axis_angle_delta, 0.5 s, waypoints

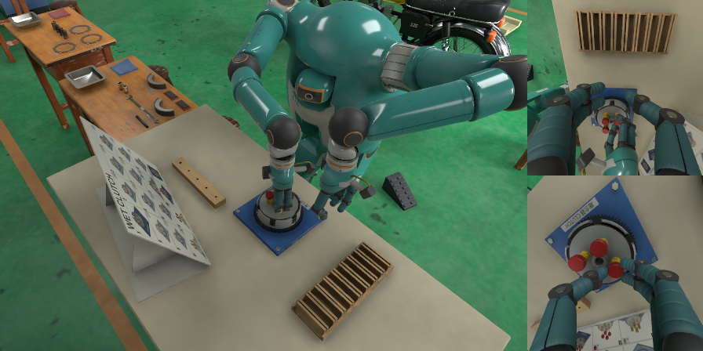R 441 196 104, 0 -1 -100, 50 87 -1, 16, tips 0 -18 144, 12 15 145, -12 15 146. L 427 348 205, -1 1 -100, 100 -1 -1, 27, tips 0 23 145, 12 -22 146, -12 -22 146. Base. Camera 882 630 848, -46 -52 -72, -76 65 1

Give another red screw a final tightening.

right position: -0.1 0.0 0.0; rotation: 0.10 -0.34 0.93 0.2; gripper: 1.6; thumb: 0.0 0.1 0.0; index: 0.0 0.0 0.1; middle: 0.0 -0.4 0.1
left position: 0.0 0.0 0.0; rotation: 0.62 -0.09 0.78 0.3; gripper: 2.8; thumb: 0.0 0.1 0.0; index: 0.0 -0.1 0.0; middle: 0.0 0.0 0.0
base: 0.0 0.0 0.0
